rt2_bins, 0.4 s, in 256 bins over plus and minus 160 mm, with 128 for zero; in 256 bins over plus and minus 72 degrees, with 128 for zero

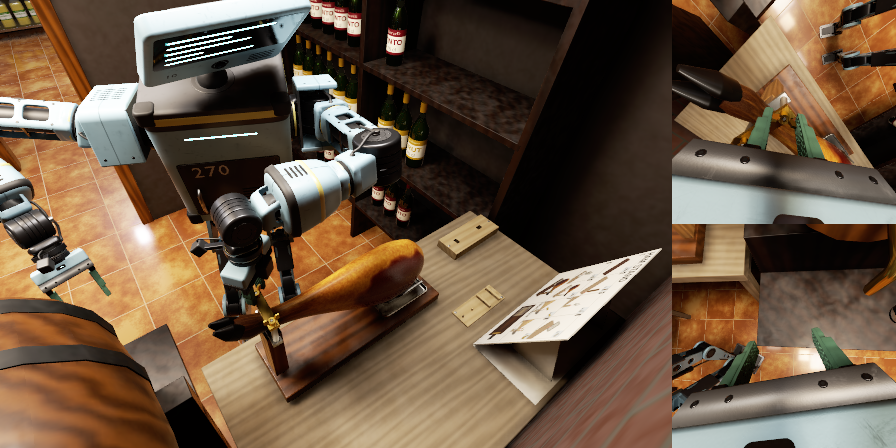R 338 -368 175, 42 32 -85, 61 -79 1, 75. L 477 46 306, -1 1 -100, -89 46 1, 32. Base. Camera 944 121 942, -70 14 -70, 19 98 1

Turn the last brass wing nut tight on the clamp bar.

0 128 128 128 128 128 128 81 128 128 129 128 129 113 205 128 128 128
